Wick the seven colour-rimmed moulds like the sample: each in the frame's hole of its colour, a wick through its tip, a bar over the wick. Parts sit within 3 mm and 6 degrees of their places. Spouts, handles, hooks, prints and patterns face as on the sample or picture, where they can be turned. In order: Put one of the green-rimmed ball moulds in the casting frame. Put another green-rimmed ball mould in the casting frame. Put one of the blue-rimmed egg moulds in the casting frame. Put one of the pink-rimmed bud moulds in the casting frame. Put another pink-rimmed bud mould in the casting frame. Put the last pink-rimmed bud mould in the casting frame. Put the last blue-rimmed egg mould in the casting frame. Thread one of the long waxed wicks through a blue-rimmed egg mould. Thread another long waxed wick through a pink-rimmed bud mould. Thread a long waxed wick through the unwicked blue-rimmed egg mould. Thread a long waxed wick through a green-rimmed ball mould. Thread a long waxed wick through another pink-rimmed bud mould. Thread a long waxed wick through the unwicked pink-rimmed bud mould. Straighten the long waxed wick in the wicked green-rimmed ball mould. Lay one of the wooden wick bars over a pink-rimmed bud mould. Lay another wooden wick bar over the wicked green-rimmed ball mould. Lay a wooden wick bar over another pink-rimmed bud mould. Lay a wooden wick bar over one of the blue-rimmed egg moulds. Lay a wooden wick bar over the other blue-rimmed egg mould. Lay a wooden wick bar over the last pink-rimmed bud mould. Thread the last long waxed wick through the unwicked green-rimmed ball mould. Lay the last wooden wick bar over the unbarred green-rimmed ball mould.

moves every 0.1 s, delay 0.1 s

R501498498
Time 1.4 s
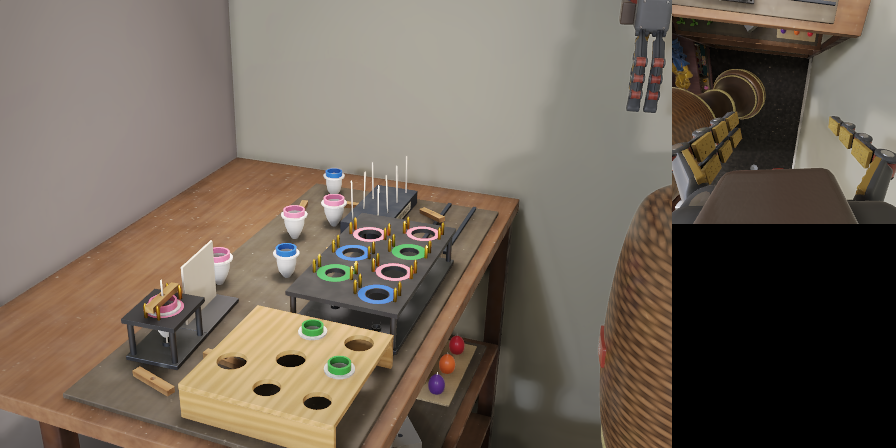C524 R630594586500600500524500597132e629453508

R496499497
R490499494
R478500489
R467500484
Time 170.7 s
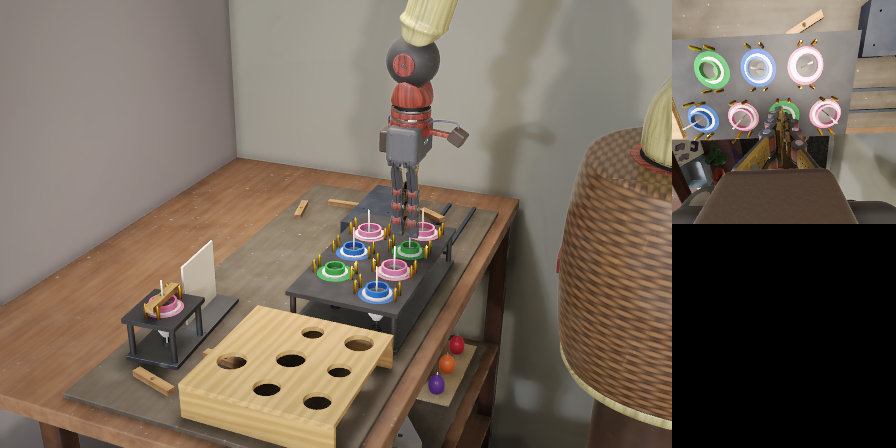C524 R532640559500600500538500593001e571474543

R501504500
R501506500
R501505500
R502503500500500500500
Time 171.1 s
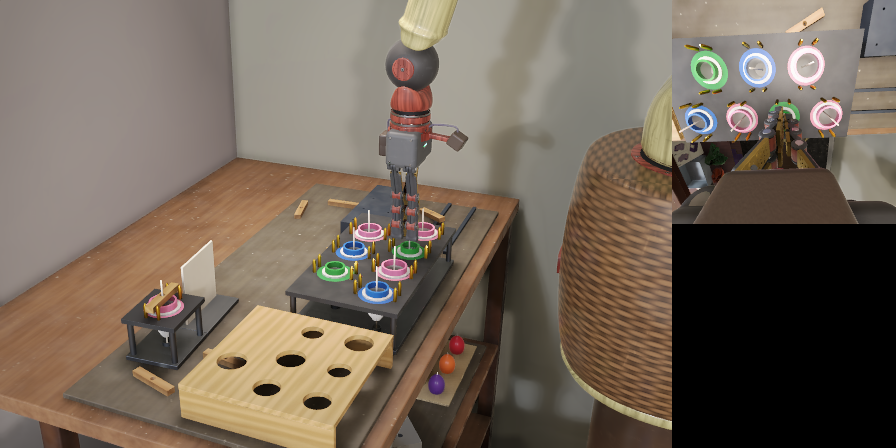C524 R532642559500600500538500593001e569475543

R502502500
hold
hold
R501499500
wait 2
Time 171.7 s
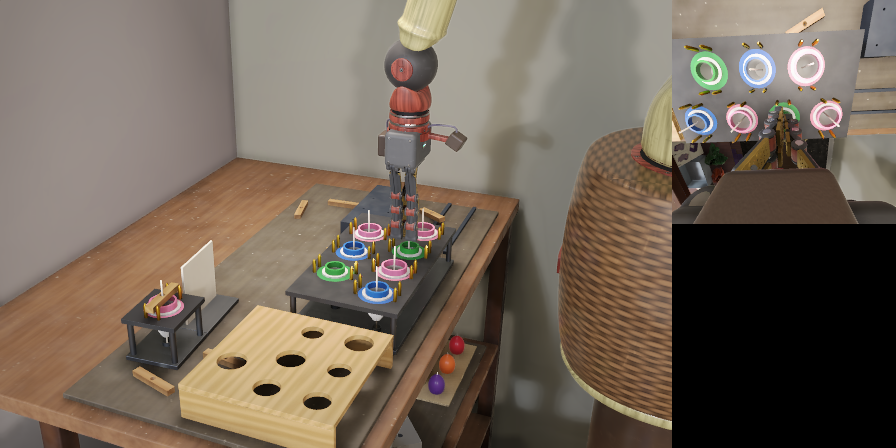C524 R532642559500600500538500593001e569475543

hold
hold
hold
hold
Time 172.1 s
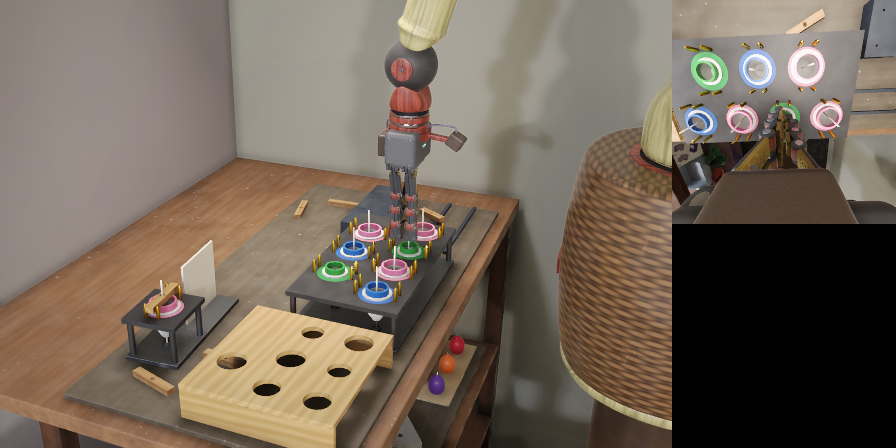C524 R532642559500600500538500593001e569475543

hold
hold
R501498500500500500518
hold
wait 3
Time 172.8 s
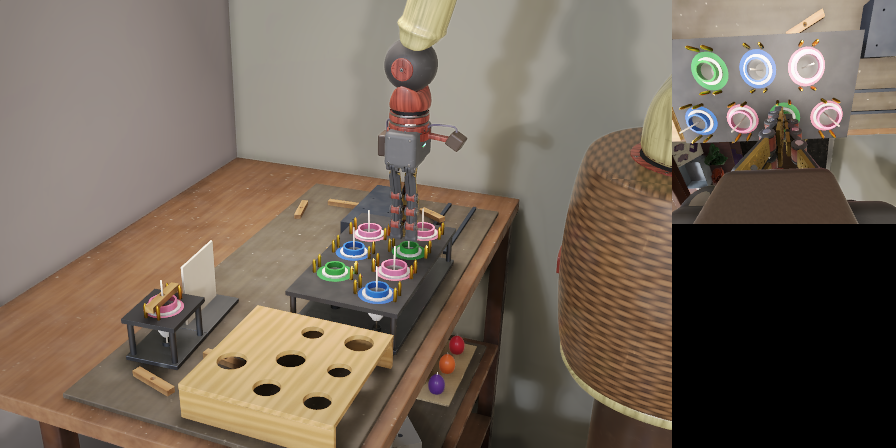C524 R532642559500600500538500593003e569475543

hold
hold
hold
R502496501
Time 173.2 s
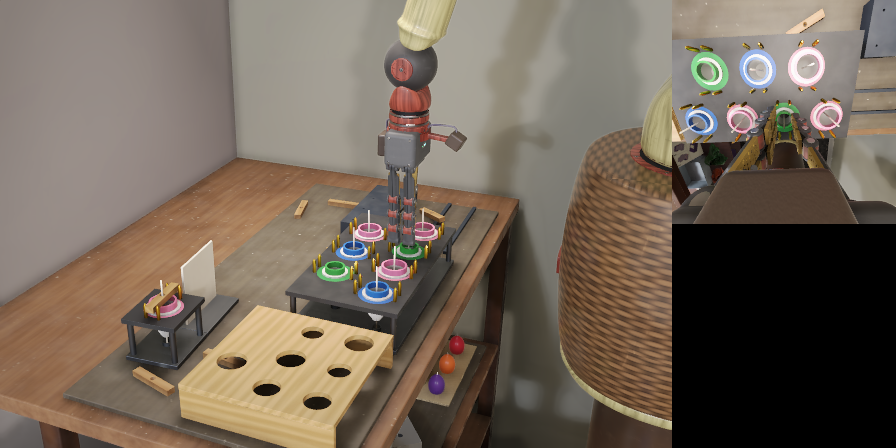C524 R532642559500600500538500593024e569475543

R503490500
R502481505
R499471513
R494472527
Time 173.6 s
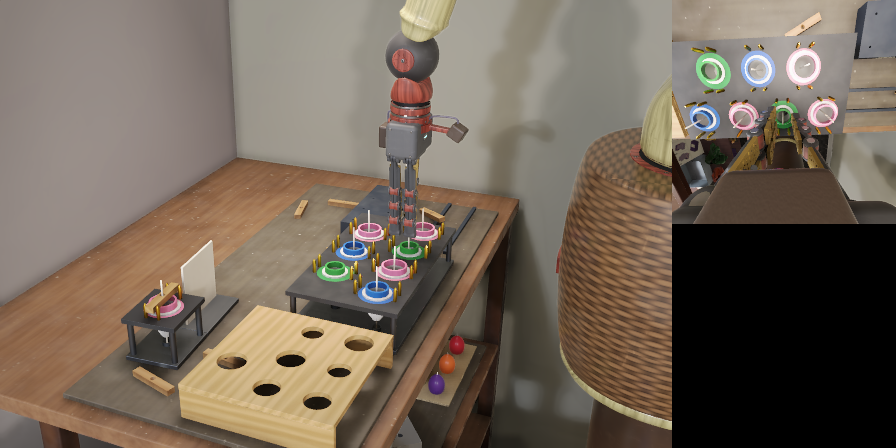C524 R532637560500600500538500593024e572473542

R489482543500499500500
R487495554
R485502558
R485506557
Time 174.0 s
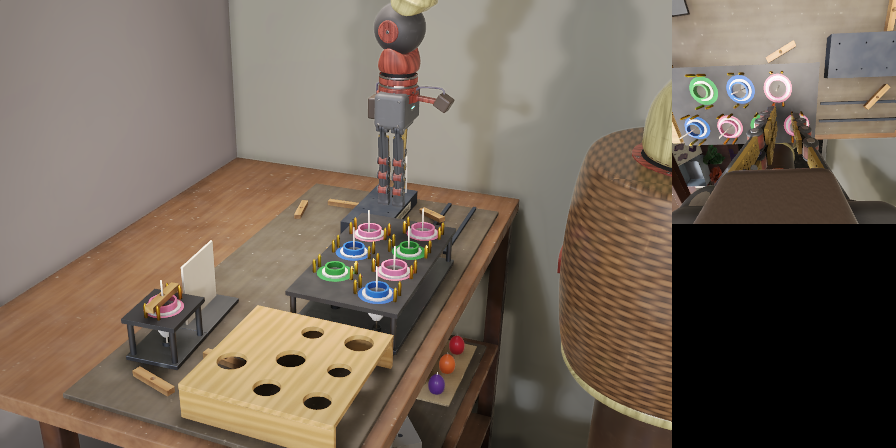C524 R527631578500600500537500593024e574471549

R486508556500499500500
R487511555
R487514554
R487516553
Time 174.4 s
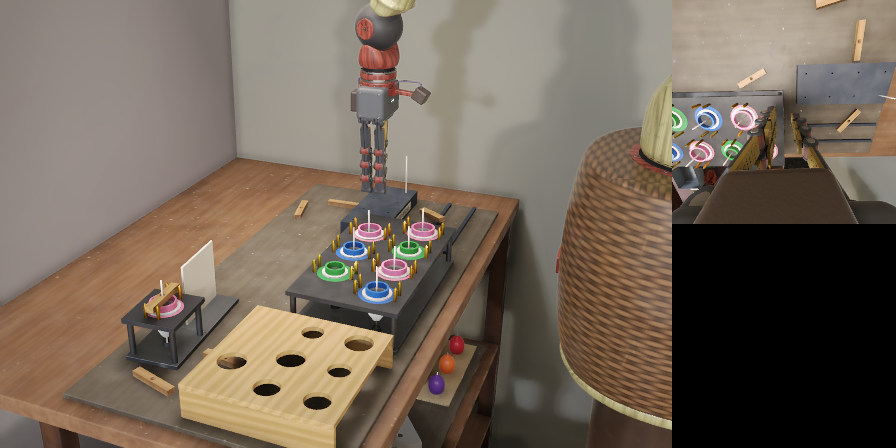C524 R521636600501600498536501593024e570479562

R486516554502499501500
R486516554
R486515553
R486515552
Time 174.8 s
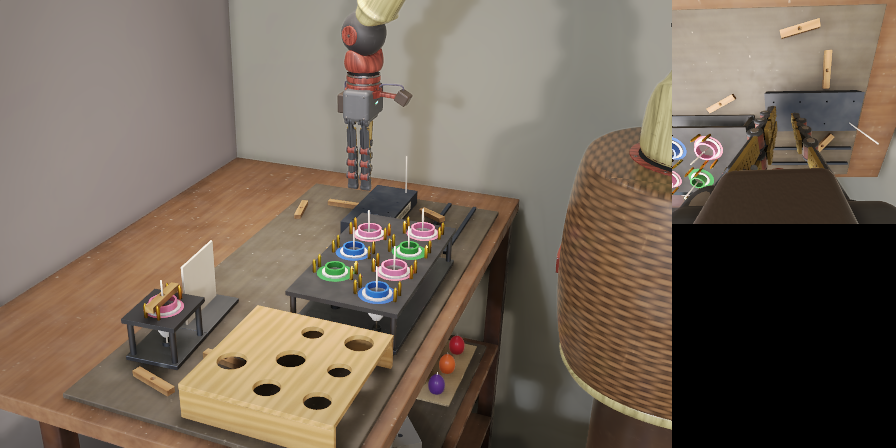C524 R514643623500600499536501593024e566492575

R486516552501499501500
R487518548
R489520540
R493520526
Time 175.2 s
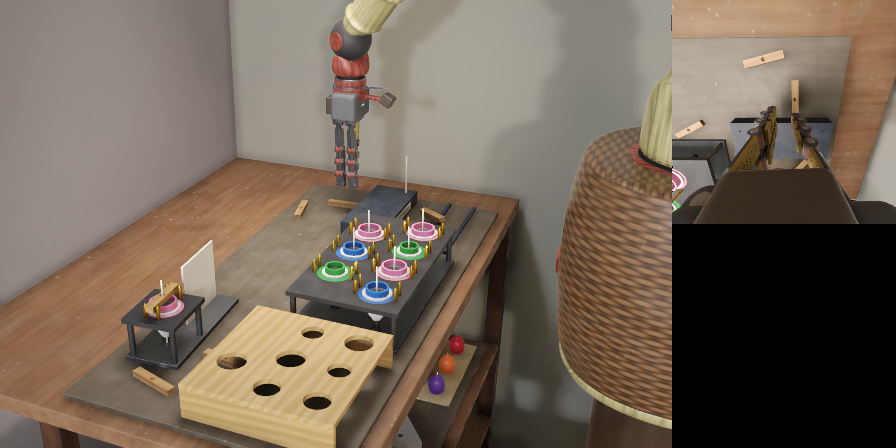C524 R509650644500600499535501594024e563507587

R497518512
R499511502
hold
R500499498
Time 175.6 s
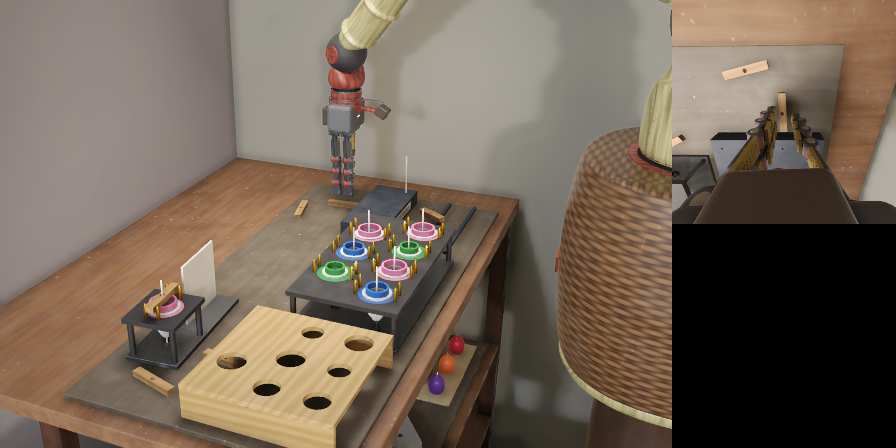C524 R507657649500600499535501594024e562517591

hold
hold
hold
hold
R500497497
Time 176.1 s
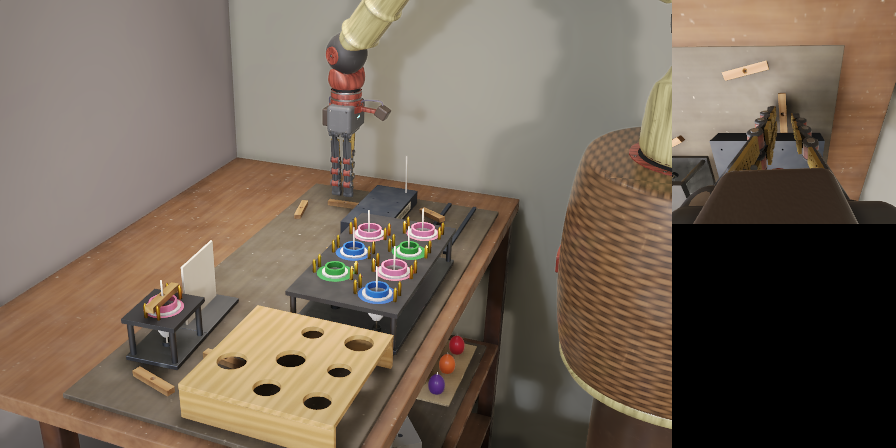C524 R507657649500600500535500594024e562518591

hold
hold
hold
hold
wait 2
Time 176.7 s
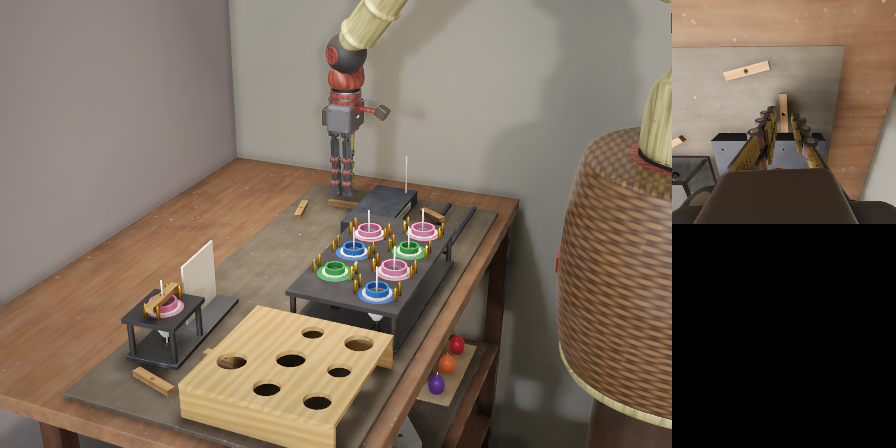C524 R507657649500600500535500594024e562517591

R501506498
R501513498500499500500
R501517498
R500514499
R500508499
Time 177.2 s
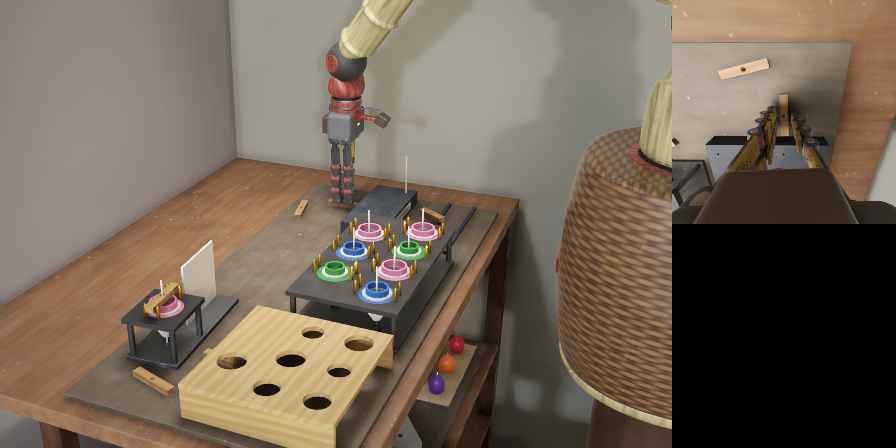C524 R507662648500600499534501594024e561521592

hold
hold
hold
hold
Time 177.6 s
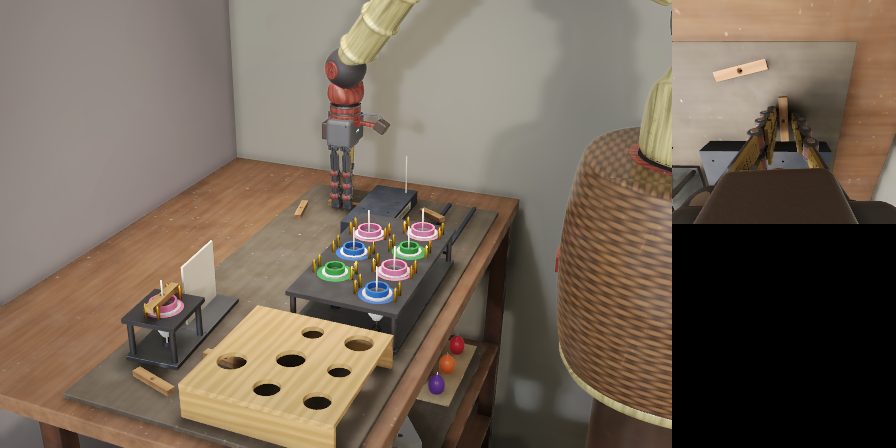C524 R507665649500600500534501594024e561523592

hold
R501498499500500500485
hold
hold
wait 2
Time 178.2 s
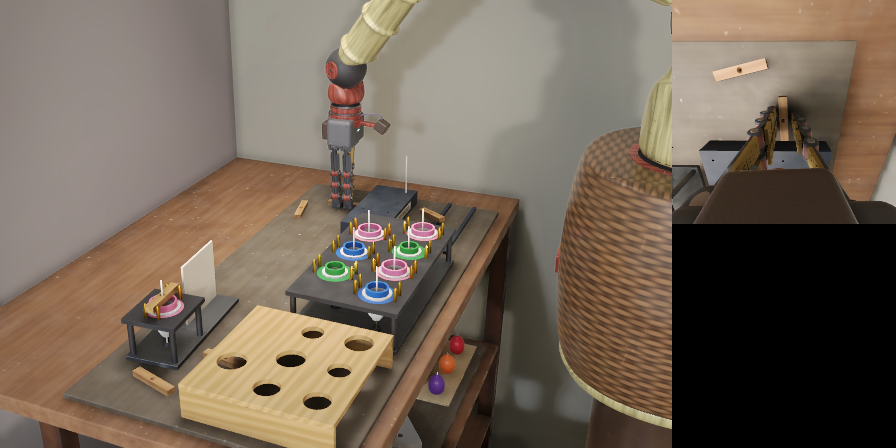C524 R507665649500600499534501594024e561523592

hold
hold
hold
R500498498500500500494
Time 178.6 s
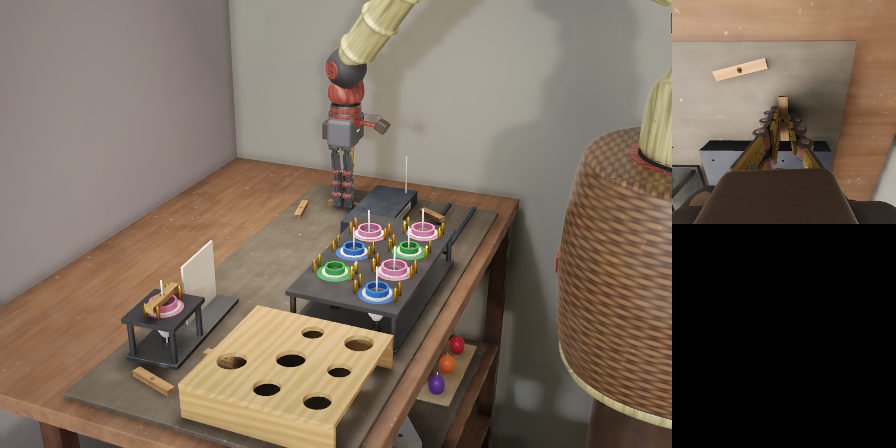C524 R507665649500600499534501594013e561523592

hold
R501494498
R501487499
R501476497
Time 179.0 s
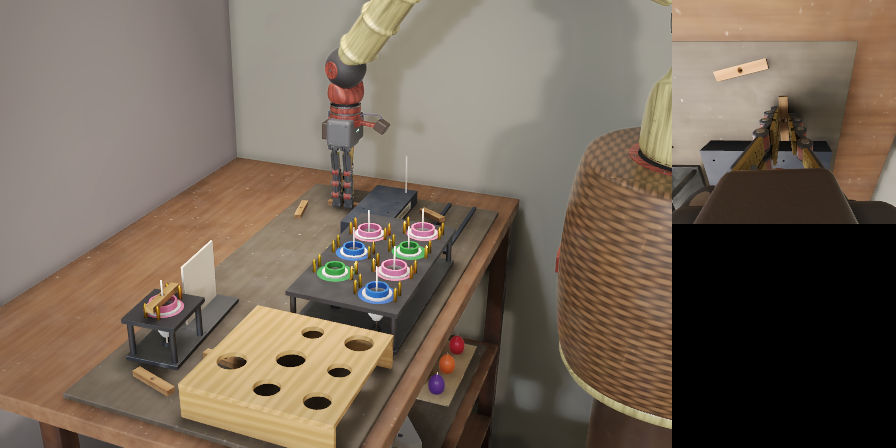C524 R507664648500600499534501594013e561523592

R502465493
R502461482
R504463466
R505470452500501499500
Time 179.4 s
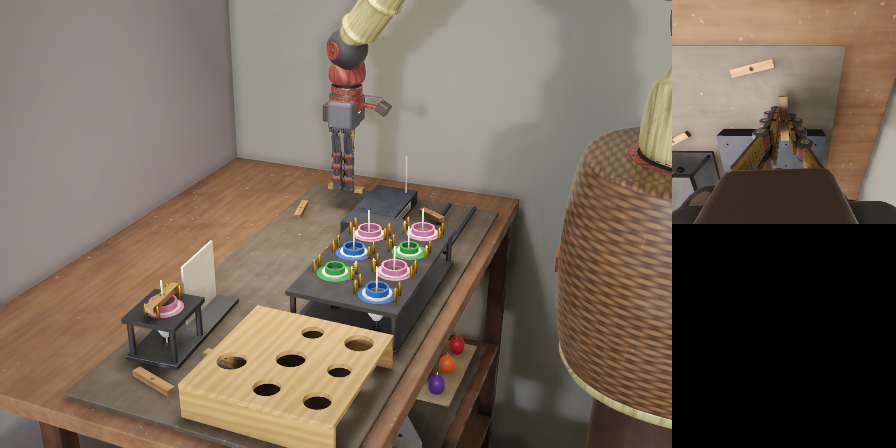C524 R507653646499600500534500594013e562512589

R506473447
R506476445499501499500
R506478445499501499500
R506479446
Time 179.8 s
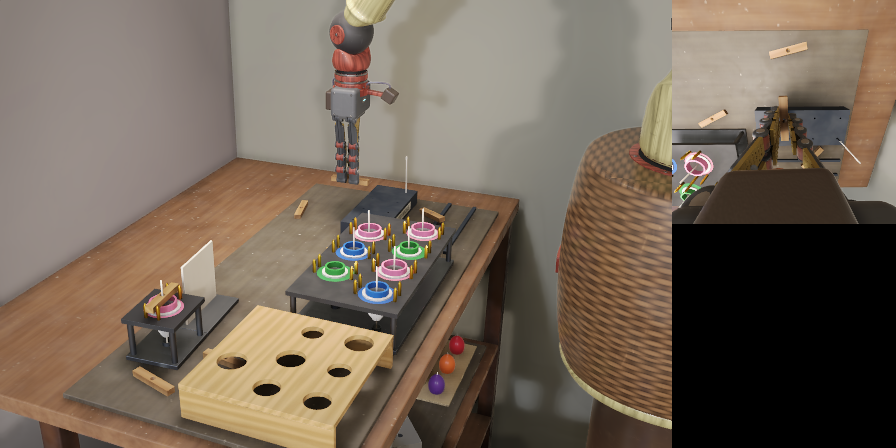C524 R509642626499600501535500594013e564495577

R505478446499501500500
R506478445499502500500
R506477445
R506480448
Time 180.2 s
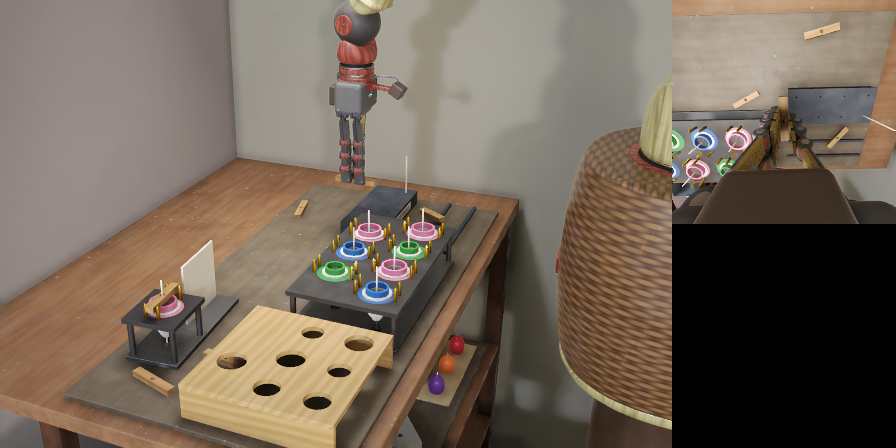C524 R512633604499600501536500593013e567482564

R504484454499501500500
R504492464
R503501478
R502505490
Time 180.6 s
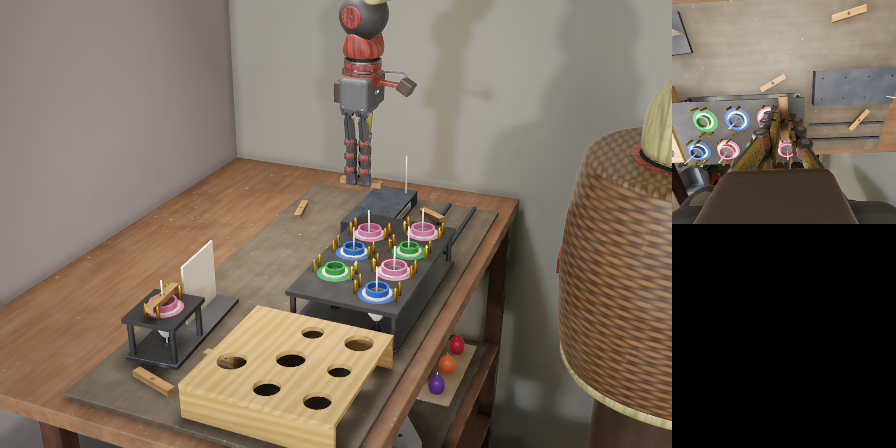C524 R514627586499600501538499593013e569474553

R501503497
hold
hold
hold
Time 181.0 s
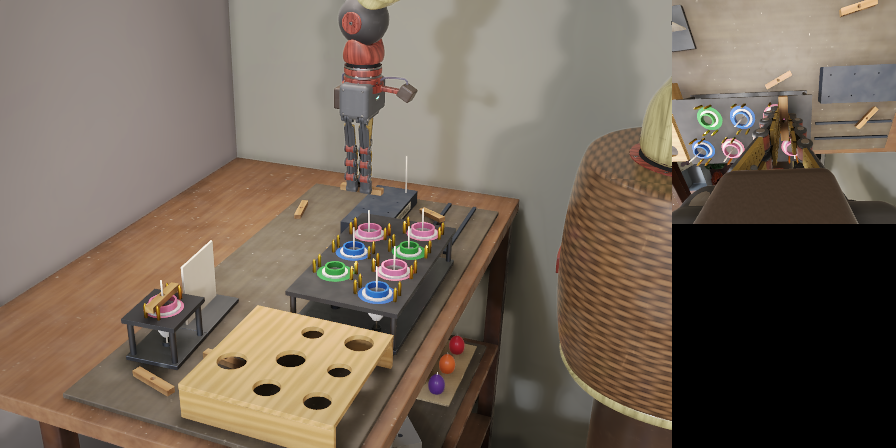C524 R514629583500600500538500593013e569474552

hold
hold
R501499501
hold
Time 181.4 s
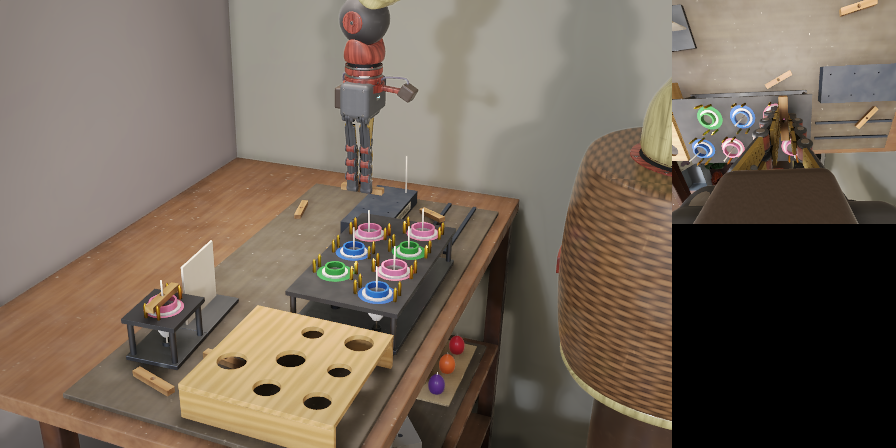C524 R514629583500600500538500593013e569474552

hold
hold
hold
R501499500
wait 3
R503500495
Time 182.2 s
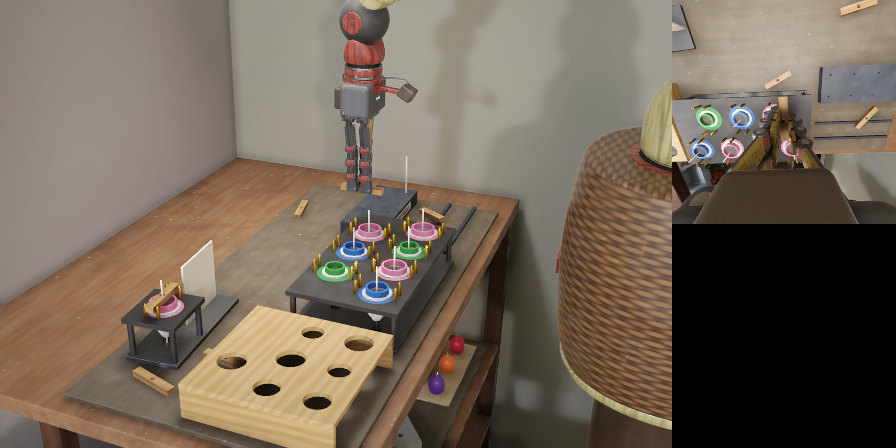C524 R514629583500600500538500593013e569475552

R505503489
R507506484
R507508482
R506510487
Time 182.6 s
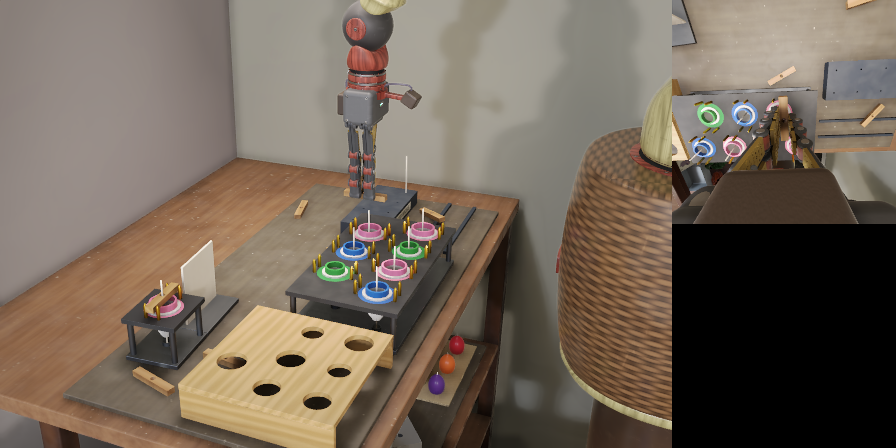C524 R516631579500600500538500593013e569475551

R503512494
R502513499
R502514500
R503514500
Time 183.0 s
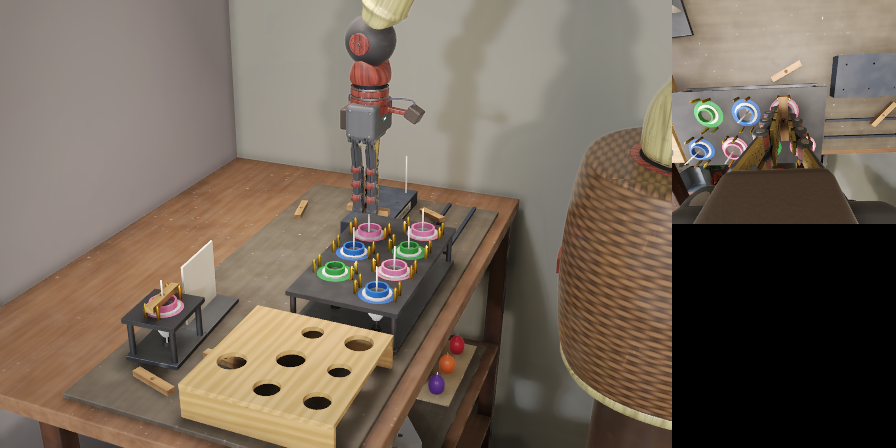C524 R517637576500600500538500593013e566477550

R504514499
R503512499
R502510500
R501505500
